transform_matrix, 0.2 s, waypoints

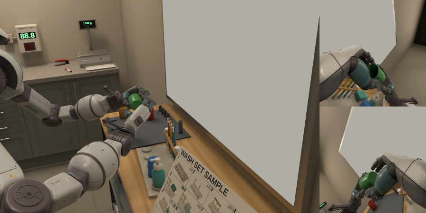R 695 26 286, 0 100 1, 91 0 41, 78, tips 21 8 154, 34 107 155, 9 107 154. L 696 94 287, 0 -100 0, -90 0 -43, 52, tips 22 -20 153, 34 -92 155, 9 -92 154. Base. Camera 613 -1239 762, 14 92 -36, 98 -17 -5
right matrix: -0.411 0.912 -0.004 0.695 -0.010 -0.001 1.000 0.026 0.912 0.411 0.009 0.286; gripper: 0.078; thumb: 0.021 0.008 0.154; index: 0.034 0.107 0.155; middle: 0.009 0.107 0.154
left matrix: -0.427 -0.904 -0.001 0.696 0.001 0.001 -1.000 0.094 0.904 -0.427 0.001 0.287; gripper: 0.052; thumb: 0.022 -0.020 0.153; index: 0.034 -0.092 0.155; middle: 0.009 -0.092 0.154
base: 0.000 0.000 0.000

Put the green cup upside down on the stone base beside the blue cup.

right matrix: -0.411 0.912 -0.002 0.695 -0.010 -0.002 1.000 0.025 0.912 0.411 0.010 0.287; gripper: 0.077; thumb: 0.021 0.009 0.154; middle: 0.009 0.105 0.154
left matrix: -0.427 -0.904 -0.001 0.696 0.002 0.000 -1.000 0.094 0.904 -0.427 0.001 0.287; gripper: 0.038; thumb: 0.023 -0.034 0.151; index: 0.033 -0.085 0.153; middle: 0.009 -0.086 0.153
